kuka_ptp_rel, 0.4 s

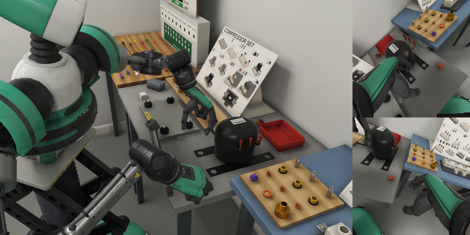R joints 47 48 -40 127 59 -78 41, 437 -75 909, -18 22 -96, 91 41 -7, 60, tips 15 10 125, 24 84 125, 6 84 125, -10 40 66, -21 39 60. L joints 42 59 -28 137 58 -96 76, 412 174 935, -16 -29 -94, -94 -26 24, 60, tips 15 -9 124, 23 -84 126, 6 -84 125, -10 -40 66, -21 -39 60. Torso joints 217. Base. Camera 555 -596 1485, -22 81 -55, 97 26 -1

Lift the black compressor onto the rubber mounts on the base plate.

R: PTP_REL {A1 -0.99, A2 -4.83, A3 2.27, A4 -4.27, A5 3.52, A6 0.06, A7 10.57}
R: GRIP(59.6)
L: PTP_REL {A1 -10.55, A2 8.94, A3 17.45, A4 -7.93, A5 21.11, A6 6.89, A7 -2.49}
